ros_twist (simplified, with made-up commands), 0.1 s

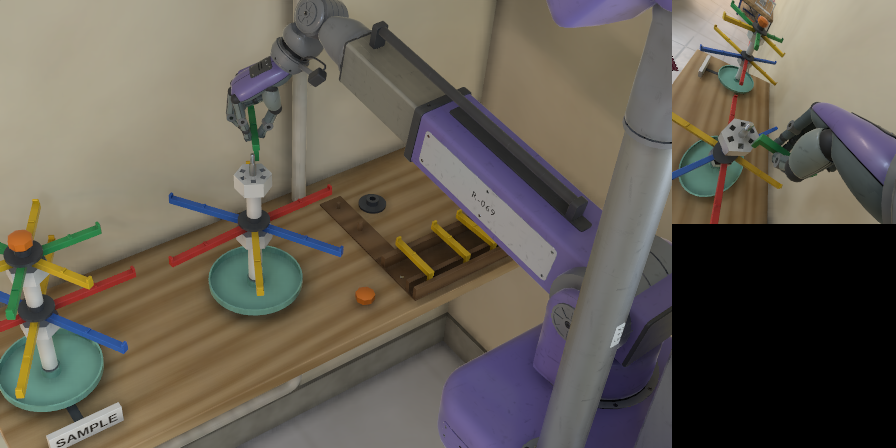R 710 144 310, 0 -1 -100, 45 89 -1, 7, tips 15 37 122, 23 58 122, 6 59 122, -8 28 65, -17 31 57. Base. Camera -457 808 1297, 61 -44 -66, -56 -83 3

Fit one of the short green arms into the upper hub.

twist: {linear: {x: 0.001, y: 0.012, z: -0.003}, angular: {x: 0.00, y: 0.00, z: 0.00}}
gripper: {position: 0.000}
thumb: {thumb_x: 0.000, thumb_y: 0.000, thumb_z: 0.000}
index: {index_x: 0.000, index_y: 0.000, index_z: 0.000}
middle: {middle_x: 0.000, middle_y: 0.000, middle_z: 0.000}
ring: {ring_x: 0.000, ring_y: 0.000, ring_z: 0.000}
little: {little_x: 0.000, little_y: 0.000, little_z: 0.000}
cmd_vel: {linear: {x: 0.000, y: 0.000}, angular: {z: 0.00}}
